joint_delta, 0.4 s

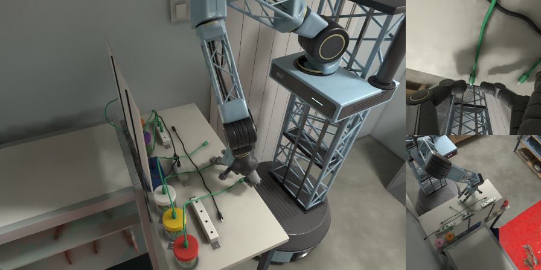R joints 18 58 46 126 118 -47 -29, 462 151 878, -24 -12 -96, 26 -96 6, 24, tips 0 -25 158, 30 125 157, 0 23 160, -30 119 162. Torso joints 624. Camera 910 665 1678, -36 -65 -67, -88 47 1

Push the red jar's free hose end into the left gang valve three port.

R475496469518429545552501t500500500m500500500r500506494
